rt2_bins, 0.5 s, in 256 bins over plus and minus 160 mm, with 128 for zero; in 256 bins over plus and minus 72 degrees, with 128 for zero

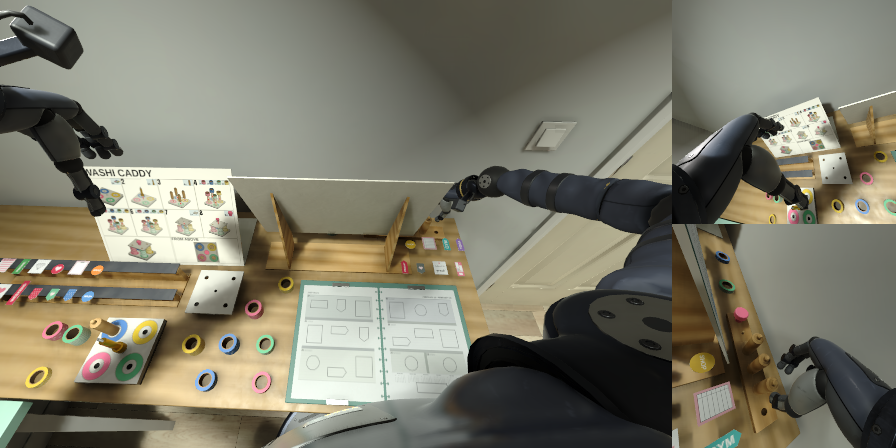R 512 -479 112, 0 0 -100, 94 34 0, 36, tips 15 21 125, 23 72 126, 6 72 125, -10 40 66, -22 39 59. L 473 173 496, 0 0 -100, -100 0 0, 96, tips 15 12 123, 21 -106 124, 4 -106 125, -13 -107 122, -28 -104 102. Base. Head -20 52. Camera 120 -26 729, 58 -21 -79, -34 -94 0

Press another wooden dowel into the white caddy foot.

0 128 128 98 128 128 128 188 129 135 126 128 124 127 128 124 127 128 128 127 128 128 128 128 128 128 128 128 128 0 128 128 128 128 128 128 128 128 128 128 128 128 128 128 128 128 128 128 128 128
